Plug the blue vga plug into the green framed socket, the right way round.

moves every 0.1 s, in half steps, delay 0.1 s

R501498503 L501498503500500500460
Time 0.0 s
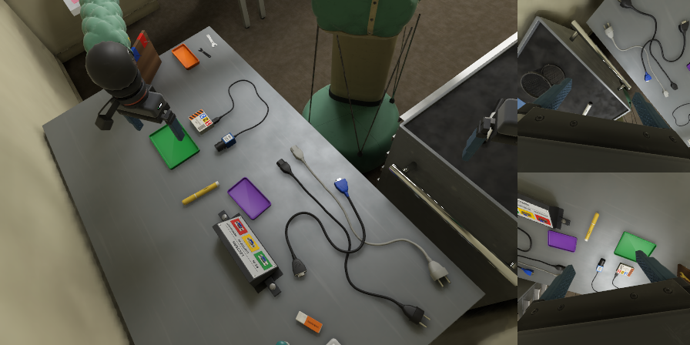C561 R411657365500600500406500535110e372618485 L580638317500600500406500535110e689603380

L489502509500498500460
L470506519500496500460
R499496502 L449514533500492500460
L432522545500488500473e456494473
L419528551498486499500e447490469
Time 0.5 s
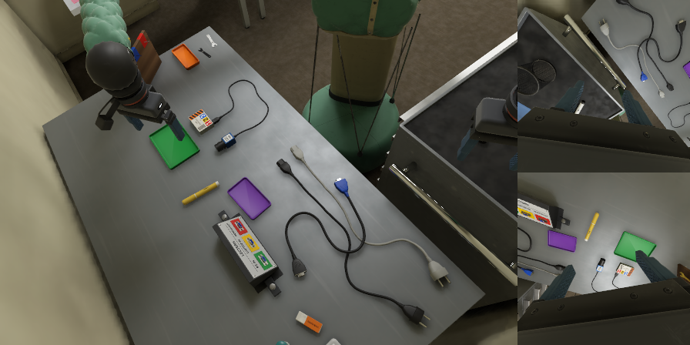C561 R411657365500600500406500535110e372618485 L571641323500600500405500530062e685602377

L415532551498482499500e442494466
L417540552499480502500e440498465
L419544551499478502500e439498467
L422550550499476502500e436502466
L422554550497476501500e432506464
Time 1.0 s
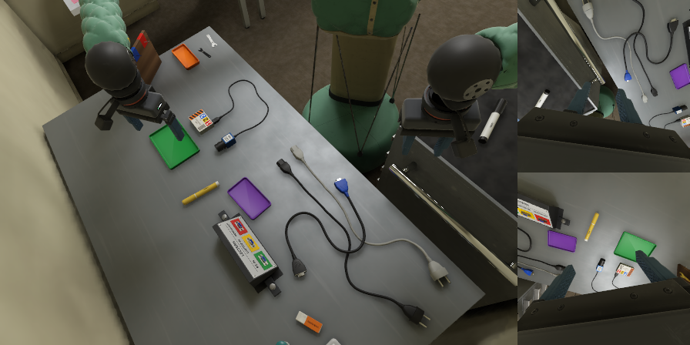C561 R411657365500600500406500535110e372619485 L549653336500600499401501511047e671600370

L430560546497476501500e433506467
L432566545500474500500
L438572538500474500500
L444578536499476502500
L451586532497478501500e438530471
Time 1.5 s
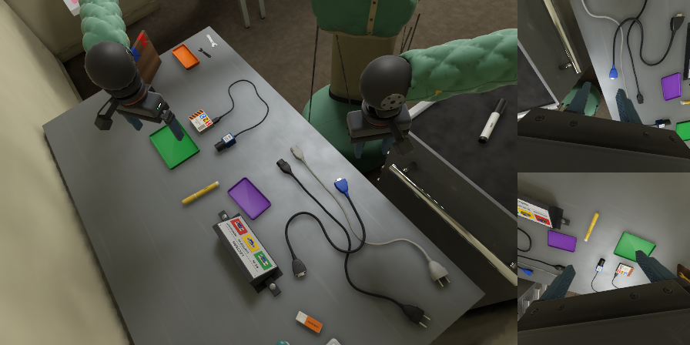C561 R411657365500600500406500535110e372618485 L530672347501600498401501488047e655603362

L459588526497478501500e441530474
L467592523499480502500
L473596518499482502500
L484592511499484502500
L490584509499488502500e463544483
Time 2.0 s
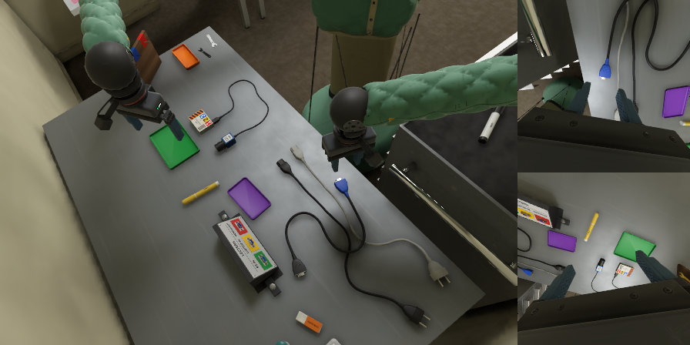C561 R411657365500600500406500535110e372618485 L522697352501600497405501470047e644612356

L496568505499492502500
L499558504
L501536503
L501514503
L502500501
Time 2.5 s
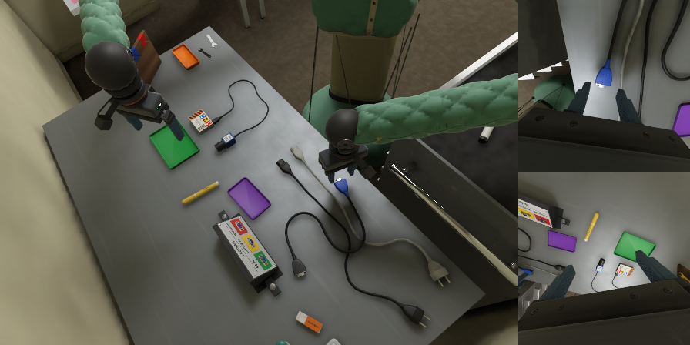C561 R411657365500600500406500535110e372618485 L521710353501600497406500467047e641618355

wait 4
L504494501
hold
hold
hold
L504506501
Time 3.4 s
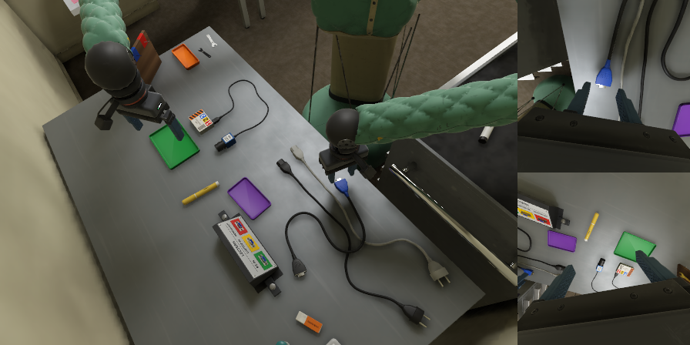C561 R411657365500600500406500535110e372618485 L521710353501600497406500467047e642618355

L504516501
L504526501
L504530501498500499500e481520494
L504530501e483516494
L502524501
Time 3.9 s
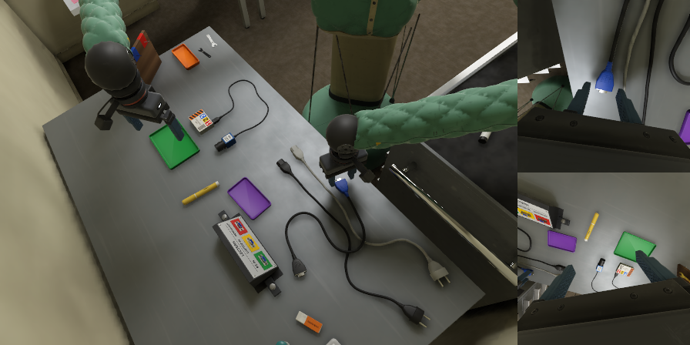C561 R411657365500600500406500535110e372618485 L521717353501600496406500467047e641621354

L501520503
L501514503
L504506501
hold
L502498501500500500460
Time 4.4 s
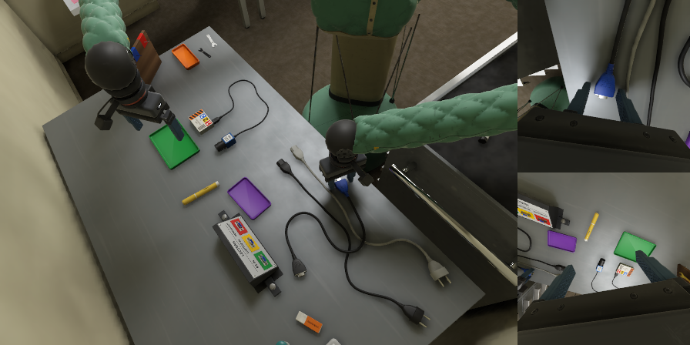C561 R411657365500600500406500535110e372618485 L521721353501600496406500467047e640623354

L502498501500500500460
L502498501500500500460
L504498501500500500460
L501498503500500500490
L501498503500500500490
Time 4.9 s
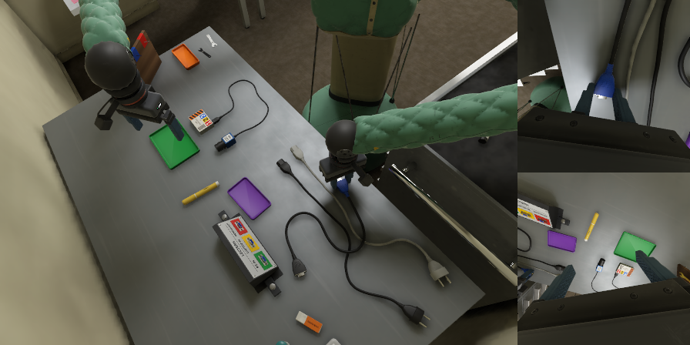C561 R411657365500600500406500535110e372618485 L521721353501600496406500467033e640623354

L502498501500500500490
hold
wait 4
R526498492501498498460 L502478501499502504500
R551500479502496494460 L500460500497506508500
R576502469503492491460 L499452497493512515500e525490506
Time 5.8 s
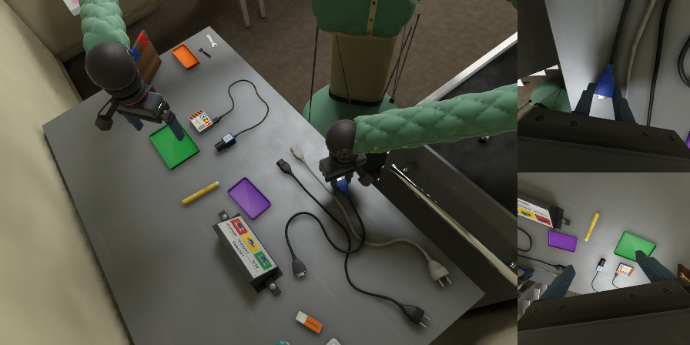C561 R416657363502600501406502534096e373619481 L521717352499600496405498469033e642622355

R591504463503490486460 L497454495489516521500e535492510
R603506459504486482460 L494456492487520527500
R607506458507484479500e540514414 L494460494487522527500
R610508457508482477500e545514410 L492462493487524527500
R610506457506482475500 L492466493486524529500
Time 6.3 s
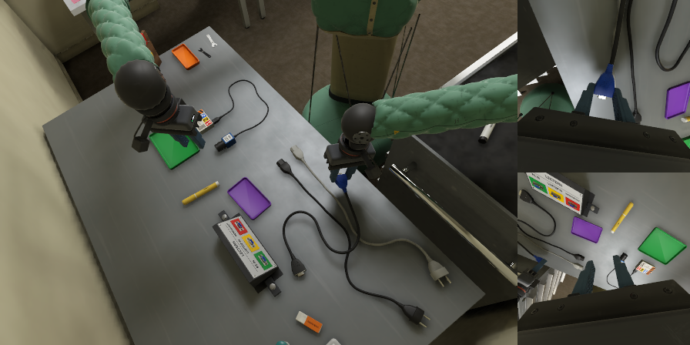C561 R438659353516599506404514523034e381620464 L519707351478597488404476486033e655621358

R609508459507482473500 L492468491486522529500
R606510460507480473500 L494466492486522529500
R608510463507480473500e556536416 L493466489486522529500
R607512464506482475500e559536419 L493468489487522527500
R605512464506482475500e562542422 L491468489487522527500
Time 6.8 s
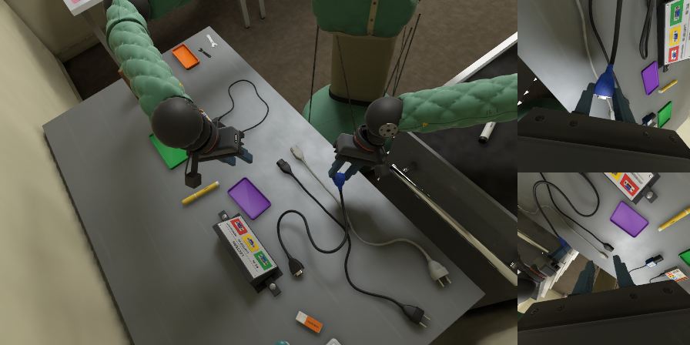C561 R467662341537591518407536508034e394628444 L517699348451586484413452509033e668626363

R605518464506482475500e571546416 L492468487486524529500
R605520466506482477500e573546421 L491466484486524529500
R601524471505486479500e571546429 L491468484487522527500
R594530477504488482500e567548438 L491470482487520527500
R580530483503490486500e559538450 L490472480487518525500
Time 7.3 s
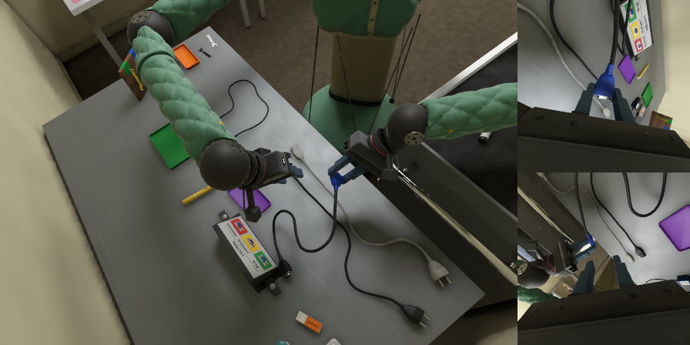C561 R495669332551580530416554497034e410638426 L515691343429569487431435533033e678631367

R561534493501494492500e546540463 L491476478489516520500
R546534501500498494500e535536472 L491476478490512516500
R521522505 L494484487495506509500
R505506504500500500500 L497494497499502504500
L499494504
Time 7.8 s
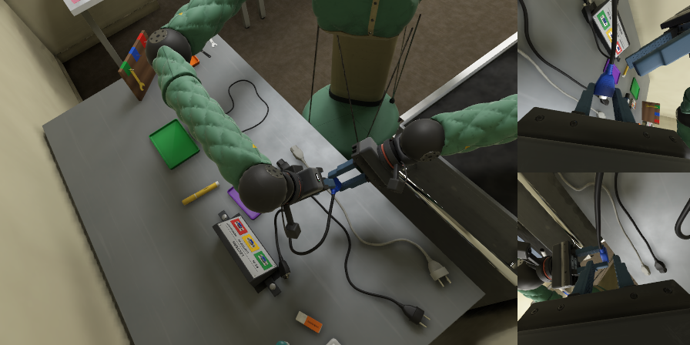C561 R507677330555577533420559495034e415643422 L514687337419558491445429544033e680633368

hold
hold
L499498504
R499496504 L496498505
R496494505 L493500508
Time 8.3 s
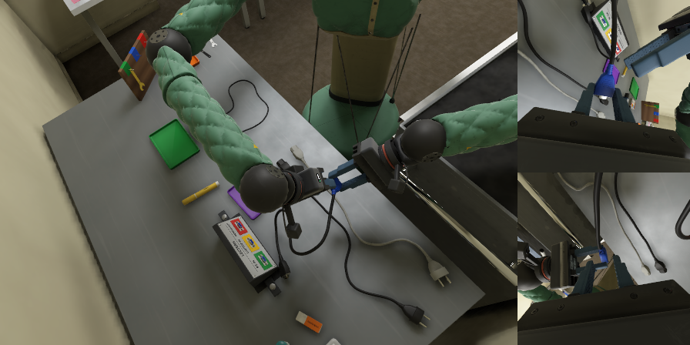C561 R507677330554577533419559495034e415643422 L514687338419558491445429544033e680633368

hold
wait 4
L499496504
hold
hold
hold
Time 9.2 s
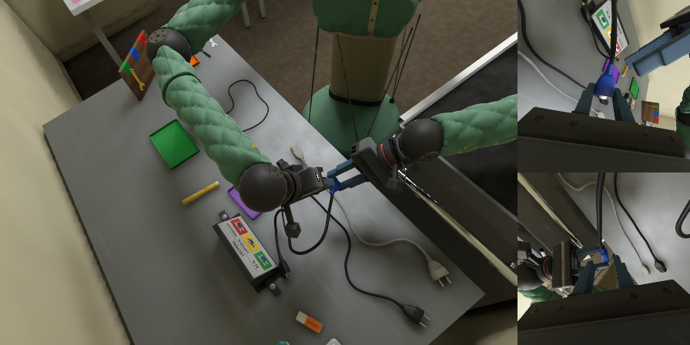C561 R507676330554577533419559495034e415643422 L513687338419558491445429544033e680633368

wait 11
R504506508
R511516512
R516524514501498498500
R520528515
R520528515501500498500
R518524515
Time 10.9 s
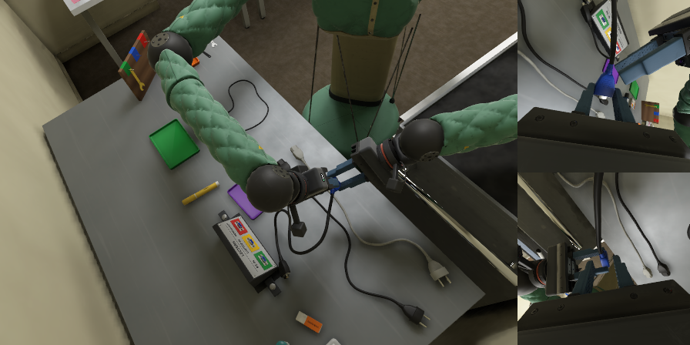C561 R512683333555577534420560494034e415648423 L513687338419558491445429544033e680633368

R513518513
R511512510
R506506506
hold
hold
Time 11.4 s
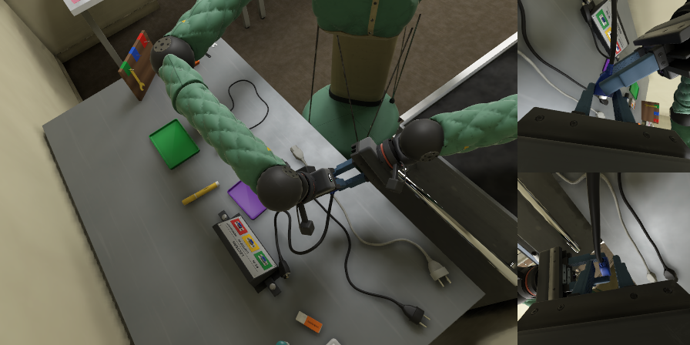C561 R514687335555576534420560495034e415650423 L513687338419558491445429544033e680633368

R497496503500500500466
hold
hold
hold
hold
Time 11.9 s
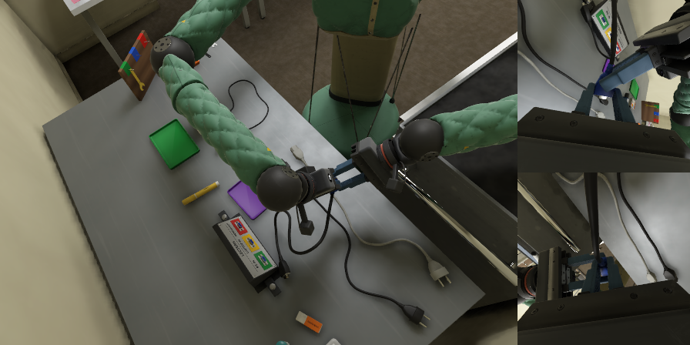C561 R514686335555576534420560495013e415650423 L513687338419558491445429544033e680633368

hold
L499496504500500500519
hold
hold
L499498504
R487498502 L507492504
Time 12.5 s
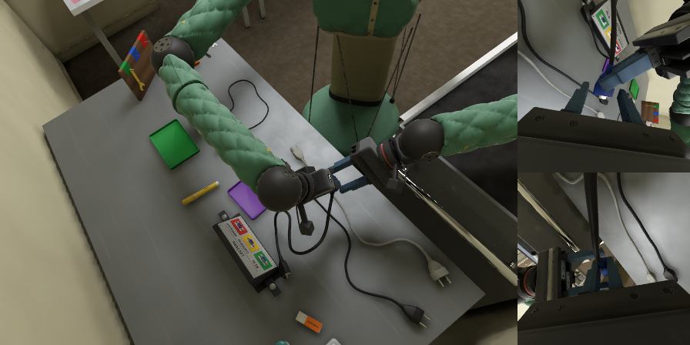C561 R514686335555576534420560495013e415650423 L513687338419558491445429544052e680633368

R466502499e500504500 L520482505
R449508495492498504500e491500508 L535470503e528494516
R439512494482496509500e483494513 L550462502e538494524
R441512493473492512500e479492518 L559456501e547498531
R448512493468492514500e480488514 L564454498e548502533
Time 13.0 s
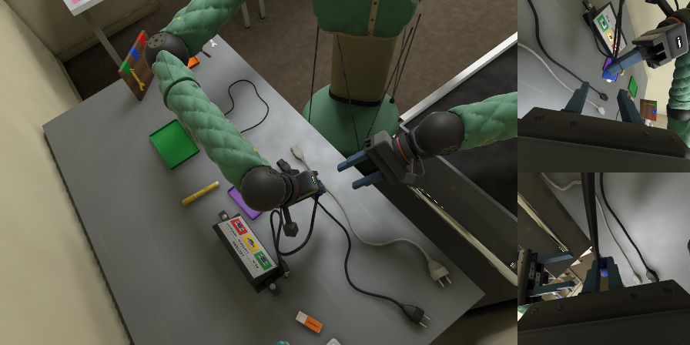C561 R502690333550582527418555486013e409648428 L524680338419558491445429544052e690631375

R454512493466492518500 L565450495e549500536
R458510492467492516500 L563452494
R461508491465490516500 L564454492
R463508492465490516500 L564454492
R465506492467492516500 L564454492
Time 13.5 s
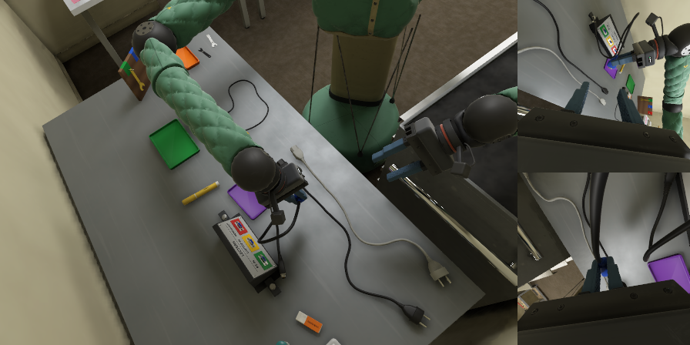C561 R491693330536593503413534464013e401644435 L542668335419558491445429544052e704631386

R467506493467492516500 L562454491e535498533
R467506491467492516500 L559456488
R467506491467490516500 L552460490
R468506489468492514500 L542468493
R468506487465492516500 L538472494
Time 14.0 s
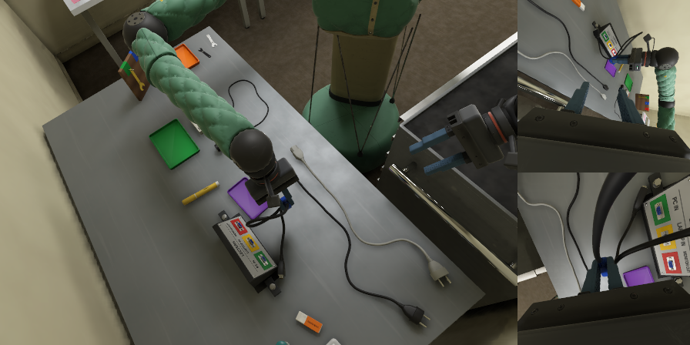C561 R482696327523595477414509450013e394642442 L557658332419558491445429544052e714631396

R469504485465492516500 L525480496
R472504482465490516500 L511490499
R474504478467490516500
R477504475467492516500
R478502471465492516500
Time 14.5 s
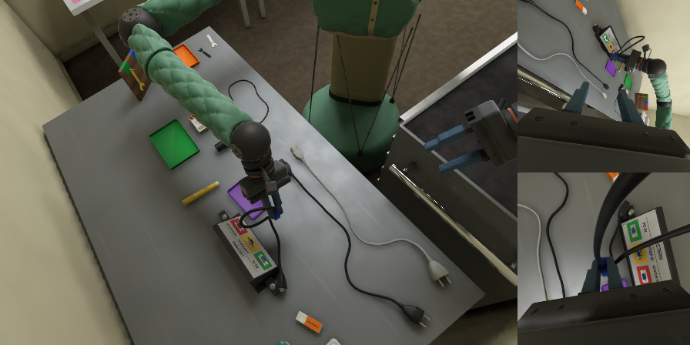C561 R475698321512586451419480445013e390644448 L560656332419558491445429544052e715631398

R484500467466492514500e499514502
R491498463466490514500
R497498459465490516500e511512487
R501500458468492514500e515500480
R501498458470494513500e516488478
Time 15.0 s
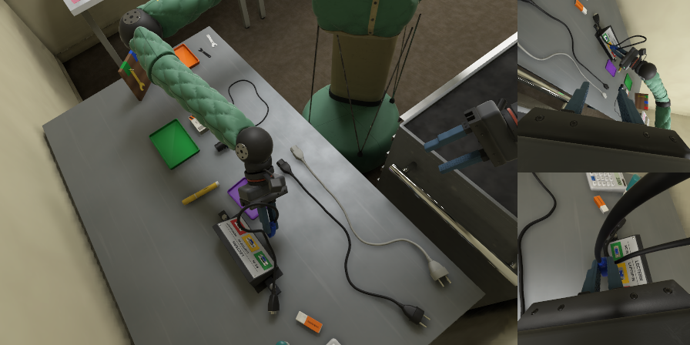C561 R473698311507569428428454448013e390645448 L560656332419558491445429544052e715631398

R498504461475494511500e520482473
R495508465483496507500e523484470
R493512470490498505500e522486472
R490514480e519486475 Le492496491
R491512490e515490482
